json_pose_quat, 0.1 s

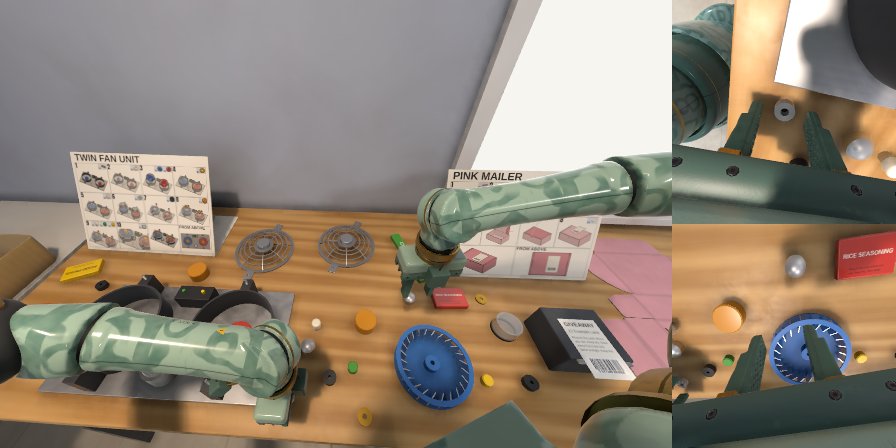R 349 -283 941, 0 1 -100, -24 -97 -1, 41. L 287 21 827, 0 0 -100, 92 -39 0, 44. Base. Camera 143 -28 1384, 70 -25 -67, -34 -94 0
{"right": {"position": [0.349, -0.283, 0.941], "rotation": [0.005, -0.993, 0.120, -0.001], "gripper": 0.041}, "left": {"position": [0.287, 0.021, 0.827], "rotation": [0.001, 0.833, 0.553, 0.000], "gripper": 0.044}, "base": [0.000, 0.000, 0.000]}

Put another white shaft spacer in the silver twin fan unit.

{"left": {"position": [0.288, 0.020, 0.818], "rotation": [0.002, 0.833, 0.553, 0.000]}}
